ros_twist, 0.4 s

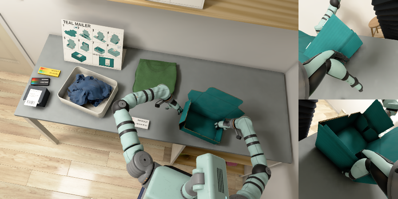R 545 -123 22, 0 1 -100, -4 100 1, 5, tips 13 31 103, 18 48 105, 4 49 104. L 512 194 91, 0 0 -100, -3 100 0, 73, tips 13 7 104, 18 -79 106, 3 -79 106. Base. Camera -124 168 1496, 41 13 -90, 39 -92 5

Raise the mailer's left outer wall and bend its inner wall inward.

right_twist: {linear: {x: 0.000, y: 0.000, z: 0.000}, angular: {x: 0.00, y: 0.00, z: 0.00}}
right_gripper: {position: 0.000}
right_thumb: {thumb_x: -0.001, thumb_y: -0.009, thumb_z: 0.004}
right_index: {index_x: 0.001, index_y: 0.009, index_z: 0.003}
right_middle: {middle_x: 0.000, middle_y: 0.003, middle_z: 0.003}
left_twist: {linear: {x: 0.027, y: -0.117, z: 0.031}, angular: {x: -0.11, y: -0.02, z: 0.00}}
left_gripper: {position: 0.059}
left_thumb: {thumb_x: 0.000, thumb_y: 0.002, thumb_z: -0.003}
left_index: {index_x: 0.001, index_y: -0.013, index_z: -0.003}
left_middle: {middle_x: 0.000, middle_y: -0.011, middle_z: 0.000}
cmd_vel: {linear: {x: 0.000, y: 0.000}, angular: {z: 0.000}}
